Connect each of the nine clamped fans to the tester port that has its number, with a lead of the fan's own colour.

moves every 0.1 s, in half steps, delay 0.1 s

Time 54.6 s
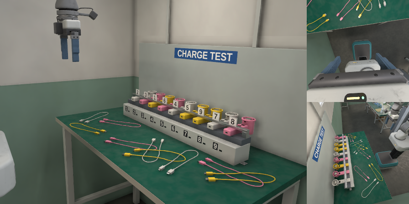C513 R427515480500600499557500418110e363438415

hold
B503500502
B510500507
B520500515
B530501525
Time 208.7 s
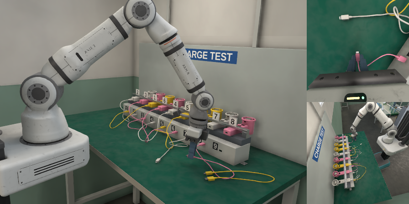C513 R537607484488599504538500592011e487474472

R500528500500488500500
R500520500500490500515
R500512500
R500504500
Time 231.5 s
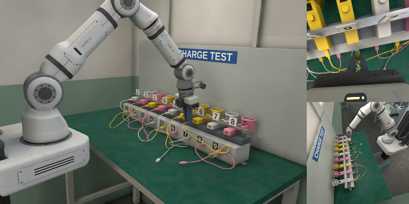C513 R540586529513599508554500416011e472465493

R509502507
R504500501500498500500
hold
hold
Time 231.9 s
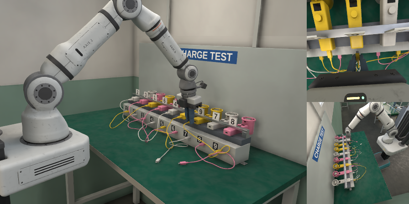C513 R542587531512599510561501421011e473467493

R500500500
hold
hold
hold
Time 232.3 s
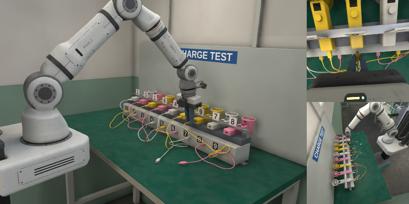C513 R542587531512599510561500421011e473467493

hold
hold
R504500501500500498500
R508500503501500496500
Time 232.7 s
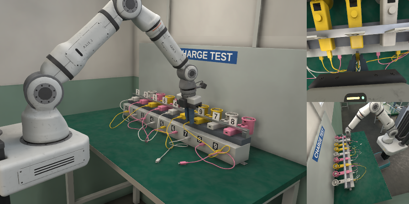C513 R542587531512599510561500421011e473467493

R509498505
R509498507
R509500505
R509500505
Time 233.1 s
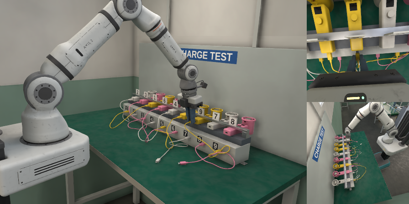C513 R544586532514599510561499421011e473467494

R513500510502500498500
R516500512503500494500
R520500515505500495500
R522498515
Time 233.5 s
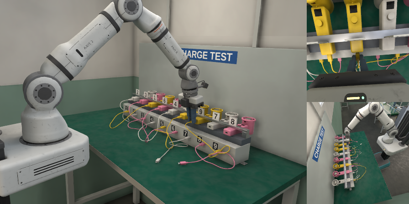C513 R544587533513599510561500421011e474469494

R520498515
R520498515503500494500
hold
hold
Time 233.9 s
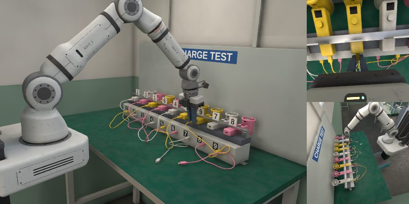C513 R545587533513599510561500421011e475469495

R515498510503500494500
R507498505503500496500
R504498503502500498500
R502498500500500500500
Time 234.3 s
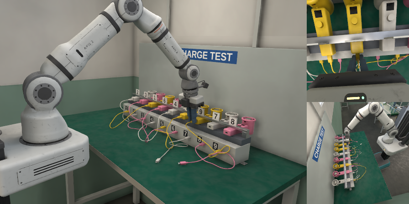C513 R545587533513599510561500421011e475469495

hold
hold
R500498500500500498515
hold
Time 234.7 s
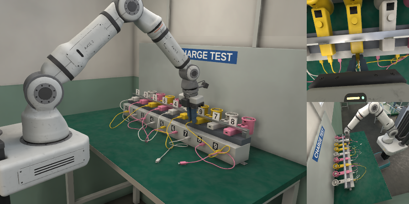C513 R545587533513599510561500421011e474469495

hold
hold
R500500500
hold
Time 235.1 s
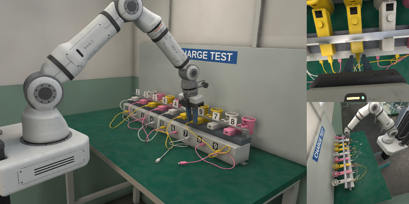C513 R545586533514599510561499421026e474468494

R500498500
R498486498
R495472493500502500500
R486472486500516500500
R479480477502530500500
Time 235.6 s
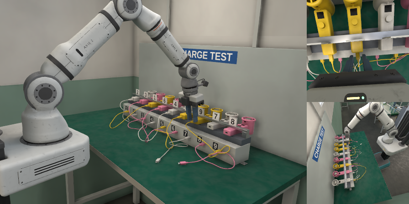C513 R545584533514599510561499421026e473467494

R470496469502546500500
R467506463500556500500
R465514461500562502500
R465514461500564502500
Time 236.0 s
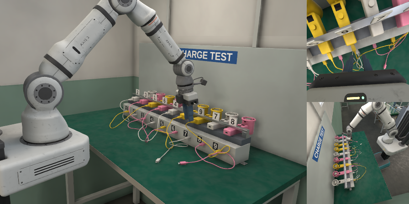C513 R539582527516598506534500406026e468462491

R466514459500564500500
R464514458500564500500
R464514458500564500500
R466514459500564500500
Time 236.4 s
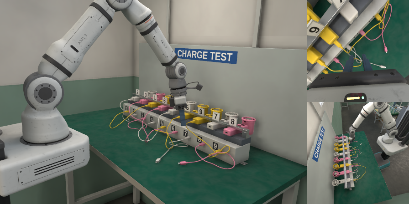C513 R532585519517599498489500401026e465459490

R465516461500564500500
R465516461500564502500
R467518461502564502500
R467520461500564500500
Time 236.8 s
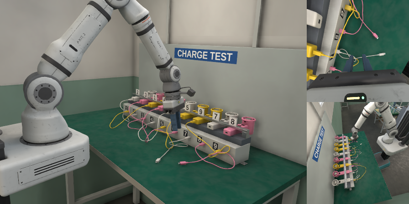C513 R524588510514599490446500416026e464458489

R467522463500564500500
R467522463500564500500
R467524463500564500500
R467524461500564500500
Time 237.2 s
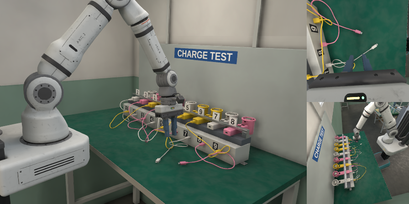C513 R518592503509599486417500443026e465458488

R467524463500564500500
R469524463500564500500
R469524463500562500500
R471524465500560500500
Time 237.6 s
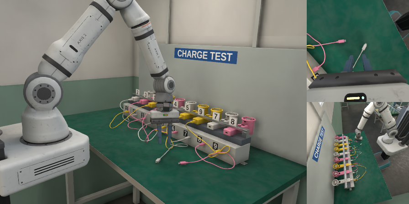C513 R512597496502599483401500486026e467459486

R477524475500552500500
R488526486500542500500
R495522493500530500500
R498516498500520500500
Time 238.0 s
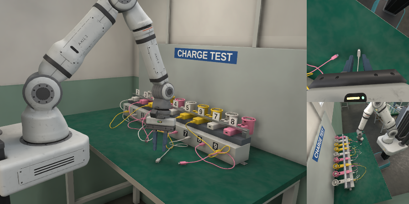C513 R506603489495599484405500530026e471461484

R500506500500510500500
hold
hold
hold
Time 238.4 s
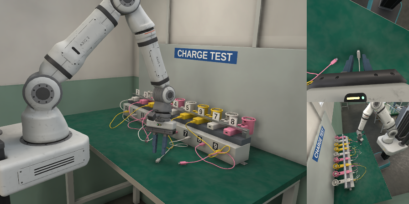C513 R506605489493598484408500539026e473463484

R500510502500502500500
R499522504500504500500
R499532506500504500500
R499532506500504500500
R497528504
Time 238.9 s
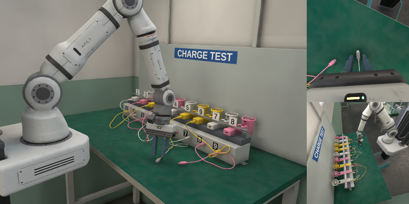C513 R506609490493598484409500541026e475466486

R500522500
R500512500
R500504500
hold
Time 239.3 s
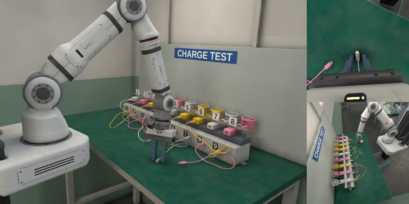C513 R506613490493598484409500542026e478469487

R500502500500500500474
hold
hold
hold
hold
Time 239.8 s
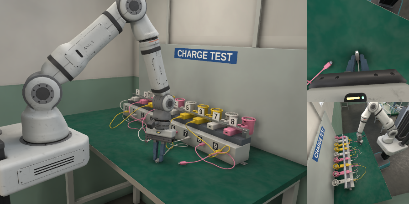C513 R505613490493598484409500542015e478469487

R500502498
hold
hold
R500492498500494500500
R500480498500486500500
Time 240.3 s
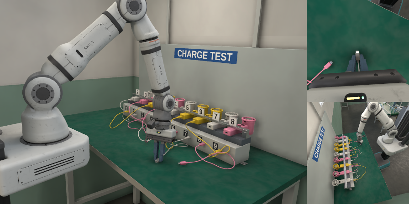C513 R506613490493598484409500542011e478469487

R500464500500474500500
R500456500500464500500
R502450500500454500500
R506450503500444500500
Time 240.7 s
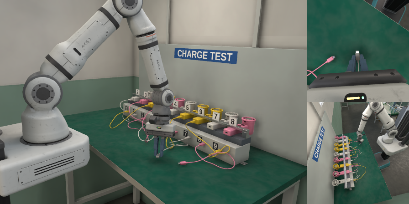C513 R506607490496599484403500525011e474464486

R515456508500438500500
R529464512500438500500
R540470516500438500500
R544472520500438500500
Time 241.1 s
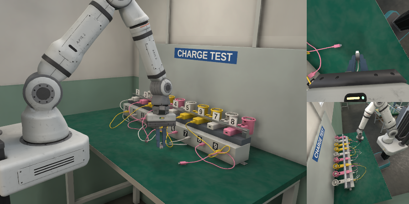C513 R509598492503599484401500483011e467458484

R546474521500436500500
R546474521500436500500
R546476521500438500500
R546476521500438500500
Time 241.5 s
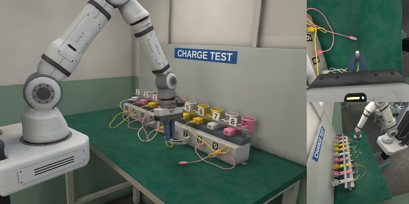C513 R518593496509599487419500441011e465457484

R548476521500436500500
R548478519502436500500
R548482521500436500500
R548486521500436500500
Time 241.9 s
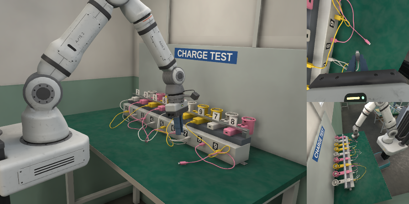C513 R527588500513599491448500415011e466457483

R549492523500436500500
R549496521500436500500
R551498522500436500500
R551498524500436500500
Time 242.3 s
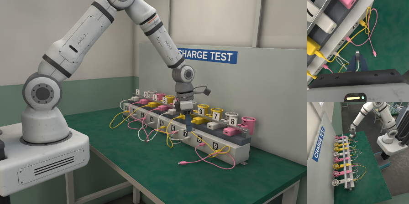C513 R537586504515599499491500400011e470460483

R549498523500438500500
R547498523500440498500
R542500520500448500500
R538502520500460500500
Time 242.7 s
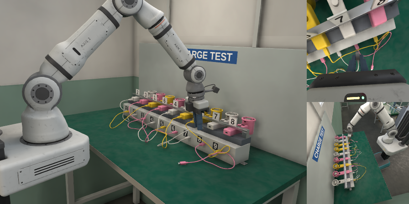C513 R549586510513599506540500408011e476465483

R528504518500472500500
R518504515500482498500
hold
hold
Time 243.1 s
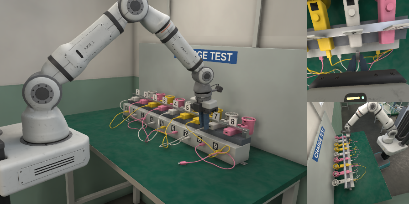C513 R555587513512599509560500420011e480469484

R500498500500500500500
hold
hold
hold
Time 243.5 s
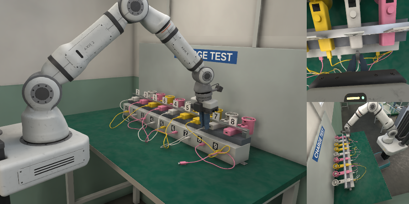C513 R555586514512599509560500420011e480470485

R500500498
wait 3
R502500502500498500500
R505502505500498498500
R509502505
R509500505
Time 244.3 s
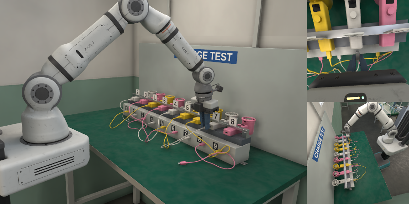C513 R556587514512599509561500421011e480470485

R507500507
R507500507
R512498512503500496500
R518498513
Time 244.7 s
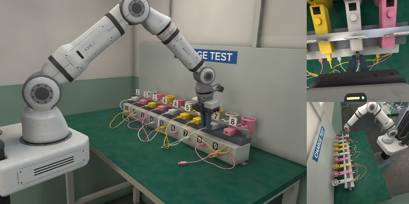C513 R557587515512599509561500421011e481471485

R520498513503500496500
R520498513503500494500
hold
hold
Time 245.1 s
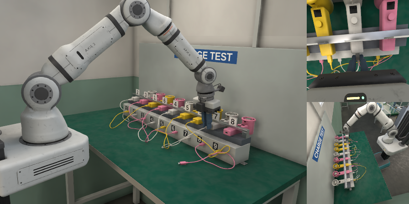C513 R558587516512599510561500421011e482472486

hold
R515498508503500496500
R509498505500500498500
R506498503
R502498500500500498500
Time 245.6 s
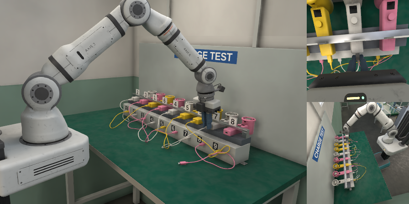C513 R558587516512599509561500421011e482472486

hold
hold
R502498500500500498515
hold
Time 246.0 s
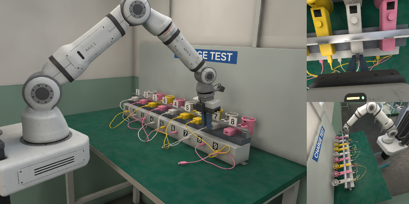C513 R558587516512599509561500421011e482472486

hold
hold
R498498498
R495486495
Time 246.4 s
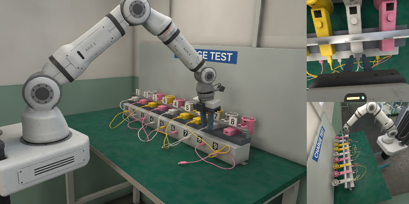C513 R558587516513599509561500421026e481472486

R489470490
R478452483500508500500
R471446478500518500500
R471464474500536500500
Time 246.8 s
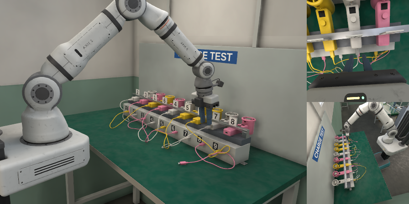C513 R555580513514599509558499419026e478467484

R474490470500554502500
R476508470500564502500
R474512470500566500500
R472512472500564500500
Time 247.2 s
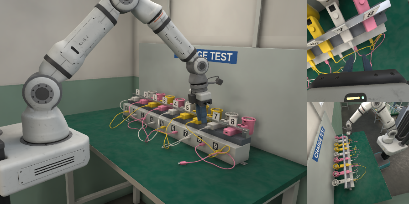C513 R550578507515599503523499403026e472462482

R474512472500566500500
R476514472500566500500
R476512470500566500500
R474512470502566500500
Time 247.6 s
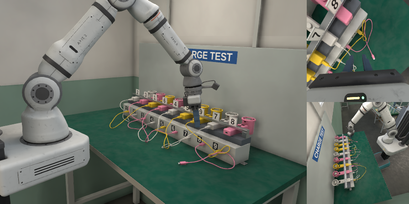C513 R545580502516599496482499402026e470460481

R476512470502566500500
R476514470500566500500
R476512470500566500500
R474512472500566500500
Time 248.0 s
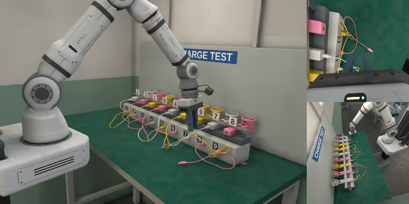C513 R539583495512599489435500424026e470459481

R474512472500566500500
R474514472500566500500
R476514470500566500500
R476512470500566500500
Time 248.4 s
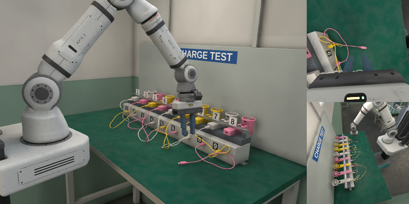C513 R534585490507599485410500457026e470459480

R476514472500566502500
R477518475500564502500
R481522477500564500500
R488524484500566500500
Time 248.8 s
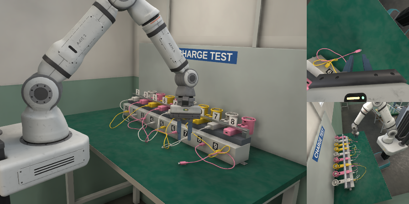C513 R529589484498599483400499509026e472460478

R497528493500566500500
R504534503500566500500
R507538505500564500500
R509538507500564500500
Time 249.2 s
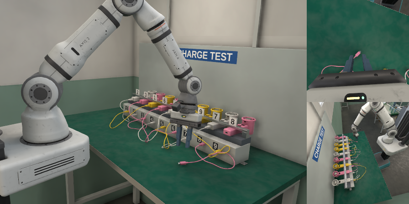C513 R528594483491599485413500549026e476464477

R509536505500564500500
R507532505500556500500
R504528503500546500500
R500520500500534500500
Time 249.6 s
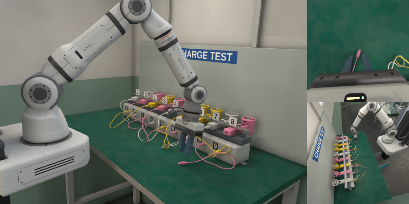C513 R530603484485598491446500584026e483470477

R500512500500522500500
R500506500500510500500
hold
hold
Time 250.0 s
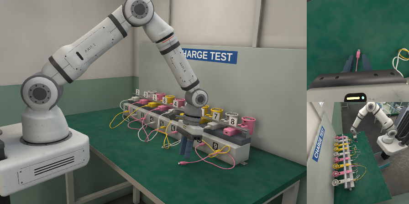C513 R530605484484598493458500591026e485473477

hold
R500510502
R499522504
R501530504
R504532503500498500500
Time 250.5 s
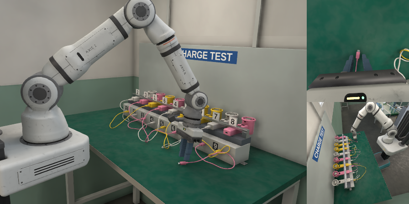C513 R530608484484598492458500591026e486474477

R502530502
R500522502
hold
R500502500
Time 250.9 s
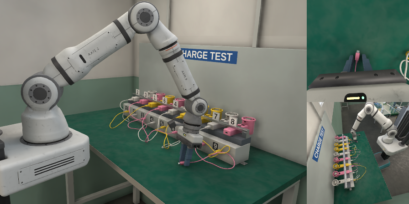C513 R530614485484598492457500590026e489478478

R500502500500500500474
hold
hold
hold
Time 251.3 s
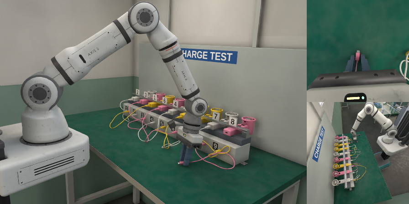C513 R530614485484598492457500590018e489478478

hold
hold
R500502498
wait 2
R500490498500494500500
R500478498500484500500
R500464500500472498500
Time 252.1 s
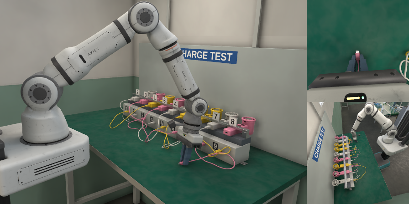C513 R530613485484598492456500590011e489478478

R498456500500460500500
R500454500500446500500
R500458500498438500500
R500460500498434500500
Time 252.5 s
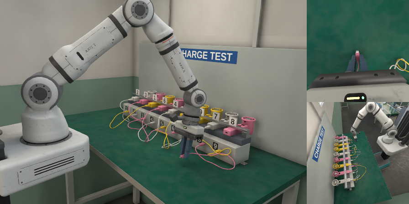C513 R530605485487598489433500574011e484472478

R500460500500432500500
R498460500500432502500
R500462500498434500500
R506464501498434500500
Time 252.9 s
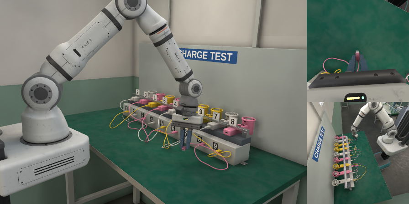C513 R530597485494598484406500534011e478466479

R512468502500434500500
R521474505500434500500
R527480508500434500500
R533484509498432500500
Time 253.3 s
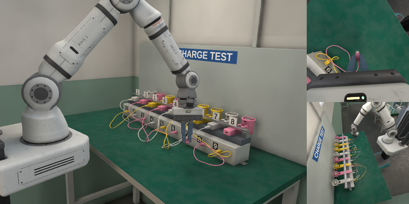C513 R533590485502598482401500487011e473462479

R535488509498432500500
R537492509500432500500
R537496509500434500500
R539496508500434498500
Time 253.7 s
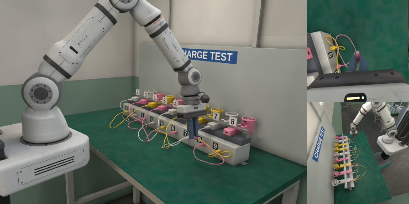C513 R540587487510598485419500442011e473462478

R537496509500432498500
R539496510500432498500
R539496510498432498500
R539498510498432500500
